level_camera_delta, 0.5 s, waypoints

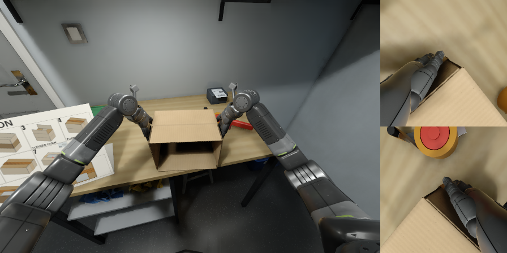R 69 426 487, -89 45 7, 45 84 30, 29, tips 56 104 74, 27 143 97, 5 153 102, -18 145 98, -40 122 85. L -99 427 476, 87 45 21, 49 -84 -22, 30, tips 55 -104 75, 27 -144 97, 4 -153 102, -17 -145 98, -40 -123 85. Base. Head -15 38. Camera 558, 1 66 75, 100 -1 0

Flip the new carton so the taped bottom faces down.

R502508484544500504499t500501500i500500500m499501499r500500500l500500500 L501508483544500503501t500500500i500501500m500500500r500500500l500500500 B500500500 E500500
